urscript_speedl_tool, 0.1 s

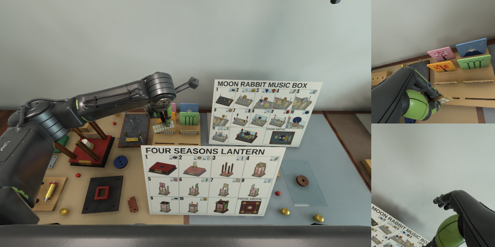R 290 112 434, 0 100 -1, 0 1 100, 96, tips 15 -12 123, 21 106 124, 4 106 125, -13 107 122, -28 104 102. L -71 491 348, 13 97 -22, 46 -26 -85, 0, tips 14 -38 124, 24 -51 126, 7 -54 125, -10 -43 56, -22 -42 50. Base. Head 0 55. Camera 684, 0 82 57, 100 0 0

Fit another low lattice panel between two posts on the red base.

speedl(in_tool([0.000, 0.000, 0.000, 0.00, 0.00, 0.00]), a=5) # right
rq_move(0) # right
set_thumb([0.000, 0.000, 0.000]) # right
set_index([0.000, 0.000, 0.000]) # right
set_middle([0.000, 0.000, 0.000]) # right
set_ring([0.000, 0.000, 0.000]) # right
set_little([0.000, 0.000, 0.000]) # right
speedl(in_tool([-0.176, -0.080, -0.087, 0.11, 0.18, -0.56]), a=5) # left
rq_move(255) # left
set_thumb([0.000, 0.000, 0.000]) # left
set_index([0.000, 0.000, 0.000]) # left
set_middle([0.000, 0.000, 0.000]) # left
set_ring([0.000, 0.000, 0.000]) # left
set_little([0.000, 0.000, 0.000]) # left
set_base([0.000, 0.000, 0.00])
set_head([0.00, 0.00])
